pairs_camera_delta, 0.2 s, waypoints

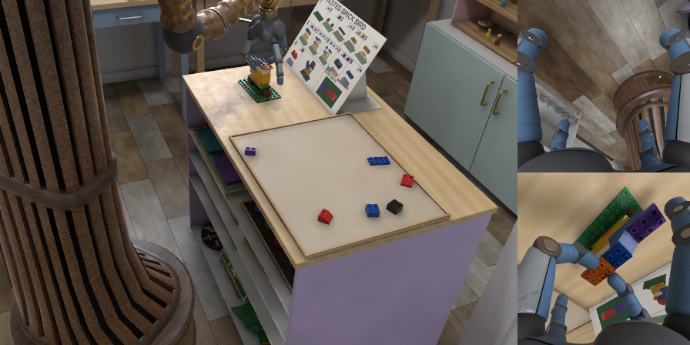R 19 -370 1894, -6 77 64, 89 -24 38, 25, tips 0 -23 162, 115 0 177, -1 22 162, -115 0 177. L -735 -249 2090, -5 78 62, 86 -28 42, 195, tips 0 110 179, 110 0 179, 0 -110 179, -110 0 179. Base. Camera 1787, 5 -78 -62

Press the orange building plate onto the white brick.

R: position x=+0 y=-1 z=-1 rotation rx=-0.2 ry=-0.1 rz=+0.1 grip=-15 thumb thumb_x=+0 thumb_y=+16 thumb_z=-11 index index_x=+0 index_y=+0 index_z=+0 middle middle_x=+0 middle_y=-24 middle_z=-18 ring ring_x=+0 ring_y=+0 ring_z=+0 | L: position x=+1 y=+0 z=+0 rotation rx=+0.0 ry=-0.1 rz=+0.1 | base forward=+0 left=+0 turn_left=+0.0
